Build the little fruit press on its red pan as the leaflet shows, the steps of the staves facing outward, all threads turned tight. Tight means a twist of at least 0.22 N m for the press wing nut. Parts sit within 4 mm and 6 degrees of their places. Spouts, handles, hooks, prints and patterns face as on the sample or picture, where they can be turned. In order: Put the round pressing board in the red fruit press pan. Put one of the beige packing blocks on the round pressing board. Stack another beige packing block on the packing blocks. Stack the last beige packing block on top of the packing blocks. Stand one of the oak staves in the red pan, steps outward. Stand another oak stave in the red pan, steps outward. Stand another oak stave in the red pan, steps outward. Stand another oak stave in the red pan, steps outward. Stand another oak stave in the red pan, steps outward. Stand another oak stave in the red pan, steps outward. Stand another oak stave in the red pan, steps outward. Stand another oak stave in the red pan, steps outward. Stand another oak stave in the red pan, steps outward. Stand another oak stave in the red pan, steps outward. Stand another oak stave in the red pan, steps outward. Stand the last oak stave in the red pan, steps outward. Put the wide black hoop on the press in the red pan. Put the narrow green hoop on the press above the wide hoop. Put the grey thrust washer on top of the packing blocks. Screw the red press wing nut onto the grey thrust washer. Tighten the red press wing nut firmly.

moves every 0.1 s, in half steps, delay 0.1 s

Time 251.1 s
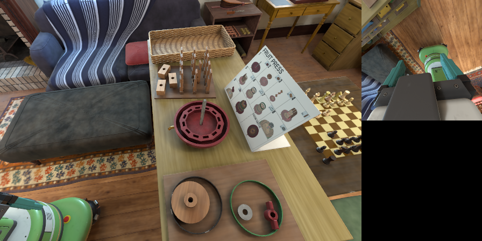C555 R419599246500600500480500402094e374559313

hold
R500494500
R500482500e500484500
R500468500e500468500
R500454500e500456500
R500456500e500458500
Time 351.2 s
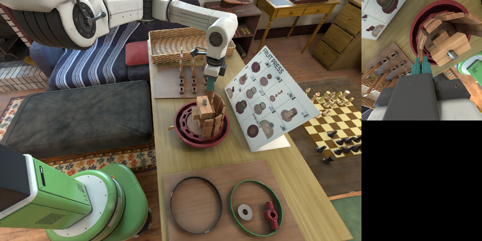C555 R532627377500600500464500407008e465563425

hold
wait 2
R500506500499502498500
R500514500
R500520500
R500524500
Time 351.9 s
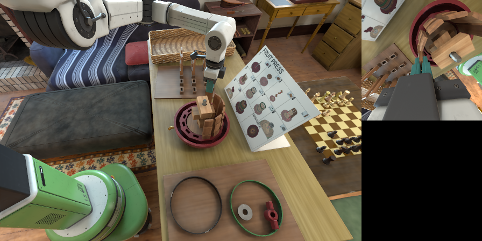C555 R532630378500600500463500407008e464565425

R498524501
R500526500
R500528500
R500526500
R500518500
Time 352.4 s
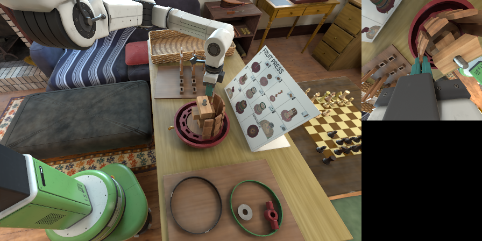C555 R532635378500600500463500407008e464568424

R500510500
R500504500
R500498500
hold
R500496500
hold
hold
R500496500500500500518
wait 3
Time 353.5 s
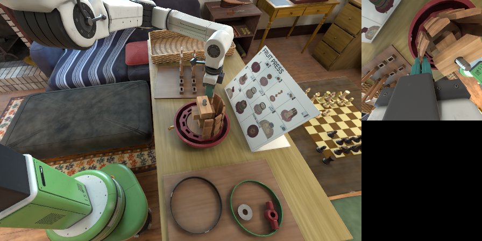C555 R532636378500600500463500407009e463569424

hold
hold
R500494500
R500484500
R500464500
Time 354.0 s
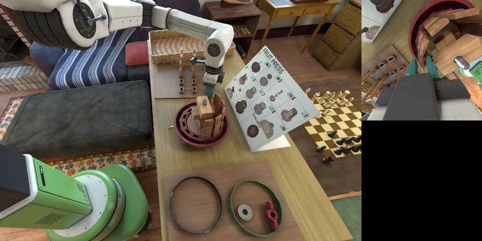C555 R532635378500600500463500407026e463568424

R500440500e502466511
R496438519500508500500e493458514
R491456554500524500500e469462519
R484480586500538500500e449468521
R482496602500546500500
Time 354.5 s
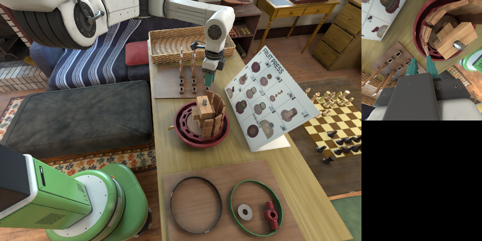C555 R531623385500600500453500412026e461561427

R480504608501548502500
R480506613501548502500
R480506613500550500500
R481506610500550500500e463486506
R481506610500550500500e467482505
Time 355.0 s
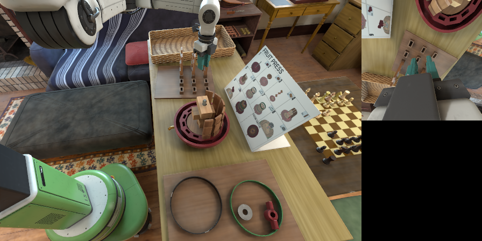C555 R526624414500600499420500441026e447556430

R482504612500550500500
R480506613502550499500
R482506609502550499500
R483508599500544500500
R486512582500538500500
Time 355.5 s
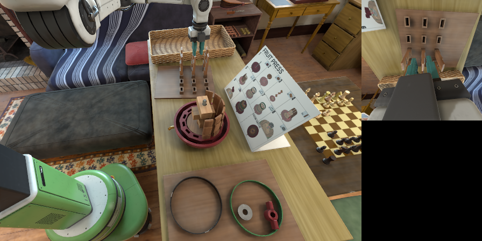C555 R522625444500600499402500481026e441554431

R491520557503526501500e507500500
R495524528503514501500
R498520508
hold
hold
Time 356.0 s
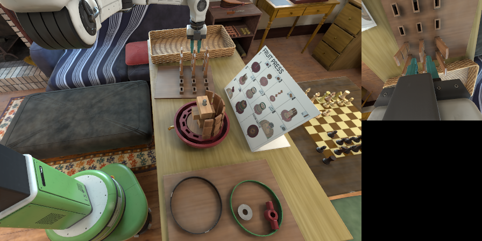C555 R520631454500600500400500497026e442555431

hold
hold
R501510502500502500500
R501522502
R501536502500502500500
R501544502499504498474
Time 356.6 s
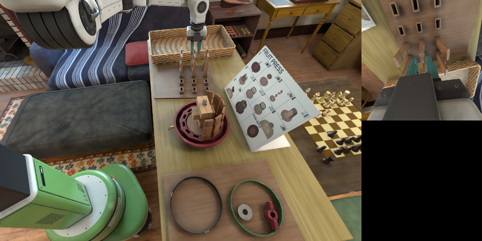C555 R520633454500600500400500498026e443557431

R500540500
R500526500
R500512500
R500504500
hold
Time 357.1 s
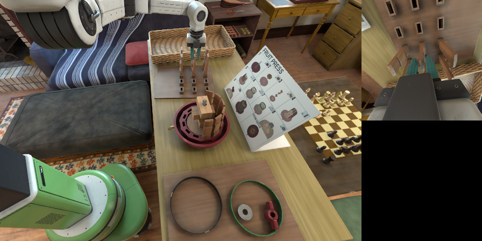C555 R520641455500600499400500500021e444562429

hold
hold
hold
hold
R500484500
R500468500
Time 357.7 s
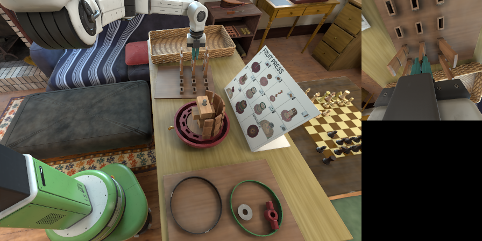C555 R520641455500600499400500500008e444562429

R499444498e491464508
R499428491500498500500
R499424460500488500500
R500434425500478500500
R497442400500470500500
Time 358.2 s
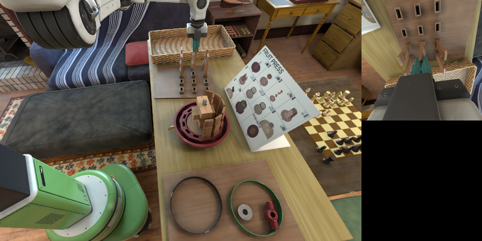C555 R520625449501600500400501494008e441554431

R497450389498468501500
R496452384498466501500e494504499
R499452385498466501500
R499452385500466500500
R499452385500466500500
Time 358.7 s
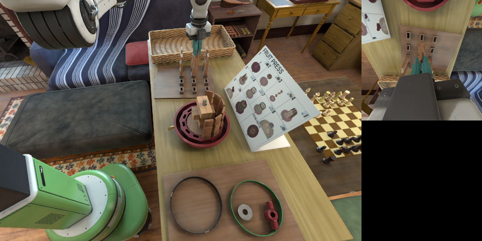C555 R519612420501600500406501465008e437551432

R498452383498466501500
R498452383498466501500
R498452383498466501500
R498454383497466499500
R499456385499466498500
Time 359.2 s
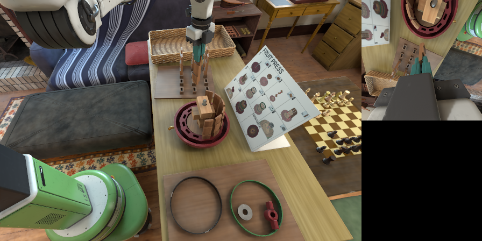C555 R518599390500600500422500438008e446549432

R499458382500464500500e586474487
R499462382498464501500e594448482
R498466380498464501500e600448476
R497472379497464499500e606464464
R498482380499464498500e609478454
